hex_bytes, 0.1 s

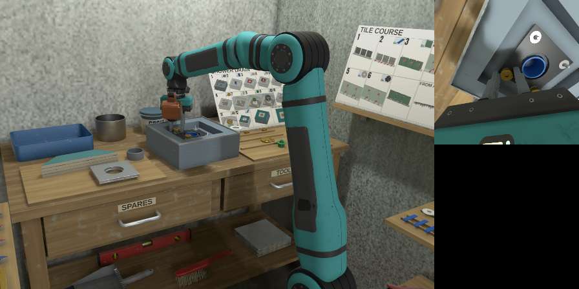R -137 428 1359, 0 100 0, 99 0 -10, 31. Camera 517, 1 34 94, 100 -3 0

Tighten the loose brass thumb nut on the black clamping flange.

800800800800800800B87
